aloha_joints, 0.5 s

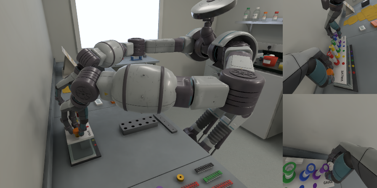R joints 118 -2 -91 54 55 -75 72, 943 196 150, 1 1 -100, 99 -17 1, 31, tips 21 32 153, 33 83 154, 9 84 154. L joints 111 59 -81 74 103 -58 -30, 863 436 147, 2 0 -100, -77 64 -2, 21, tips 21 -38 153, 34 -78 155, 9 -80 154. Torso joints 427. Base. Camera 704 1020 544, -15 -90 -40, -99 16 1
[1.945, 1.035, -1.414, 1.299, 1.804, -1.013, -0.525, 0.18, 0.021, -0.038, 0.153, 0.034, -0.078, 0.155, 0.009, -0.080, 0.154, 2.056, -0.043, -1.584, 0.943, 0.963, -1.307, 1.248, 0.26, 0.021, 0.032, 0.153, 0.033, 0.083, 0.154, 0.009, 0.084, 0.154, 0.427, 0.000, 0.000, 0.000]

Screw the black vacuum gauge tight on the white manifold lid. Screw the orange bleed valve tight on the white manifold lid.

[1.928, 1.016, -1.381, 1.258, 1.848, -1.060, -0.632, 0.06, 0.022, -0.042, 0.152, 0.034, -0.076, 0.154, 0.009, -0.078, 0.153, 2.060, -0.072, -1.590, 0.910, 0.951, -1.355, 1.306, 0.14, 0.021, 0.036, 0.152, 0.033, 0.081, 0.153, 0.009, 0.082, 0.153, 0.427, 0.000, 0.000, 0.000]
